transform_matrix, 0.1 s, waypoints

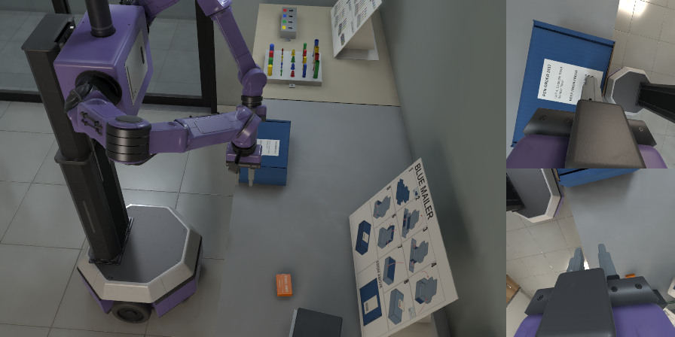R 471 -245 137, 1 1 -100, 100 -3 1, 30. L 474 -35 92, 3 -50 -87, -100 -2 -2, 0. Base. Camera 552 -1224 1175, -4 70 -71, 100 7 2
right matrix: 0.027 1.000 0.006 0.471 1.000 -0.027 0.007 -0.245 0.008 0.006 -1.000 0.137; gripper: 0.030
left matrix: 0.014 -1.000 0.027 0.474 -0.866 -0.025 -0.500 -0.035 0.500 -0.016 -0.866 0.092; gripper: 0.000
base: 0.000 0.000 0.000

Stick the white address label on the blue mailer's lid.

right matrix: 0.027 1.000 0.015 0.472 1.000 -0.027 0.002 -0.245 0.003 0.015 -1.000 0.136
left matrix: 0.020 -1.000 0.022 0.472 -0.868 -0.028 -0.496 -0.035 0.496 -0.009 -0.868 0.083
